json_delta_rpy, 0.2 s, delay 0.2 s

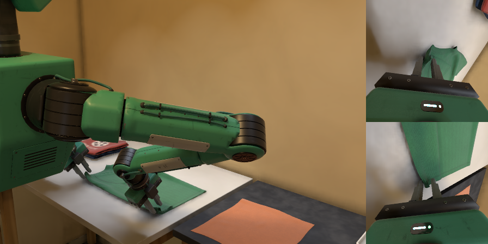R 405 -162 31, 51 1 -86, 86 0 51, 22. L 400 223 34, 51 0 -86, 86 0 51, 22. Base. Camera -361 -970 631, 71 64 -28, 67 -74 1

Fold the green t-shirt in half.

{"right": {"position": {"x": -0.3, "y": 0.1, "z": 16.1}, "rotation": {"roll": 0.3, "pitch": 5.7, "yaw": 0.0}, "grip": 0.28}, "left": {"position": {"x": -0.6, "y": 0.0, "z": 16.5}, "rotation": {"roll": 0.3, "pitch": 5.6, "yaw": 0.5}, "grip": 0.28}}
